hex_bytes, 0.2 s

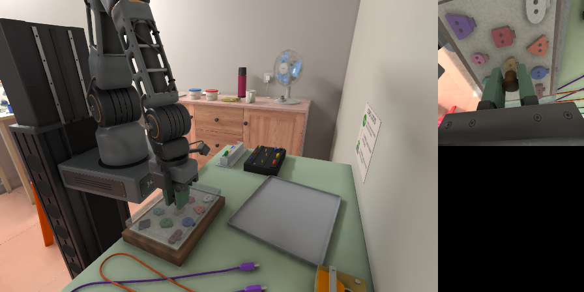R -105 309 419, 0 100 0, 89 0 -47, 21. Base. Camera 377, -1 39 92, 100 2 0

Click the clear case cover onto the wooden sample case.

8007FE80D800800800FF7800800800
